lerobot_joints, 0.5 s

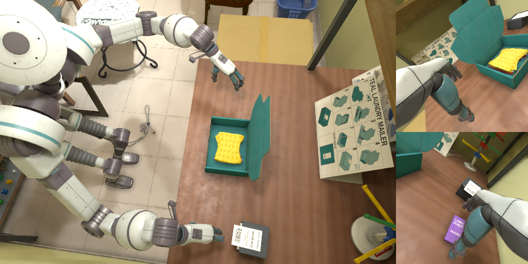R joints 51 26 10 111 27 -93 1, 730 -415 812, 3 1 -100, 100 -1 3, 119, tips 21 -14 152, 30 128 154, 5 130 154. L joints 77 55 -34 112 58 -70 19, 767 269 922, 12 -6 -99, -92 38 -14, 106, tips 22 5 153, 30 -122 155, 5 -121 154. Torso joints 352. Base. Camera 750 -447 1881, -8 41 -91, 99 12 -3
{"right_j1.pos": 51.3, "right_j2.pos": 25.6, "right_j3.pos": 10.0, "right_j4.pos": 111.0, "right_j5.pos": 27.4, "right_j6.pos": -93.2, "right_j7.pos": 1.1, "right_grip.pos": 100, "right_thumb_x.pos": 21.1, "right_thumb_y.pos": -14.0, "right_thumb_z.pos": 151.5, "right_index_x.pos": 30.0, "right_index_y.pos": 128.4, "right_index_z.pos": 154.0, "right_middle_x.pos": 5.3, "right_middle_y.pos": 129.9, "right_middle_z.pos": 154.0, "left_j1.pos": 76.7, "left_j2.pos": 54.9, "left_j3.pos": -34.0, "left_j4.pos": 112.5, "left_j5.pos": 57.9, "left_j6.pos": -70.0, "left_j7.pos": 18.9, "left_grip.pos": 89, "left_thumb_x.pos": 21.7, "left_thumb_y.pos": 5.3, "left_thumb_z.pos": 153.3, "left_index_x.pos": 29.5, "left_index_y.pos": -121.6, "left_index_z.pos": 154.7, "left_middle_x.pos": 5.5, "left_middle_y.pos": -121.4, "left_middle_z.pos": 154.2, "t1.pos": 351.9, "forward.pos": 0.0, "left.pos": 0.0, "turn_left.pos": 0.0}

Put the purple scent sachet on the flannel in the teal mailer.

{"right_j1.pos": 48.8, "right_j2.pos": 25.0, "right_j3.pos": 10.1, "right_j4.pos": 110.3, "right_j5.pos": 26.8, "right_j6.pos": -90.1, "right_j7.pos": 0.5, "right_grip.pos": 74, "right_thumb_x.pos": 21.3, "right_thumb_y.pos": 6.6, "right_thumb_z.pos": 153.3, "right_index_x.pos": 29.9, "right_index_y.pos": 112.7, "right_index_z.pos": 154.7, "right_middle_x.pos": 6.0, "right_middle_y.pos": 113.5, "right_middle_z.pos": 154.3, "left_j1.pos": 76.7, "left_j2.pos": 54.9, "left_j3.pos": -34.0, "left_j4.pos": 112.4, "left_j5.pos": 57.9, "left_j6.pos": -69.9, "left_j7.pos": 18.8, "left_grip.pos": 90, "left_thumb_x.pos": 21.8, "left_thumb_y.pos": 5.2, "left_thumb_z.pos": 153.3, "left_index_x.pos": 29.5, "left_index_y.pos": -122.4, "left_index_z.pos": 154.4, "left_middle_x.pos": 5.5, "left_middle_y.pos": -121.6, "left_middle_z.pos": 154.2, "t1.pos": 351.9, "forward.pos": 0.0, "left.pos": 0.0, "turn_left.pos": 0.0}
